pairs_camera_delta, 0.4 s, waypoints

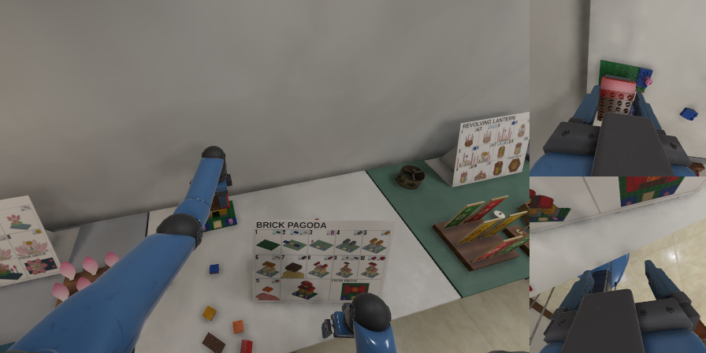R 221 438 649, 0 68 73, 100 2 -2, 94. L -171 86 942, 0 68 73, 26 71 -66, 61. Base. Camera 846, 0 -68 -73

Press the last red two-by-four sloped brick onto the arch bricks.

R: position x=+0 y=+0 z=+0 | L: position x=-48 y=+3 z=-30 rotation rx=+0.1 ry=-12.3 rz=-13.1 | base forward=+0 left=+0 turn_left=+0.0
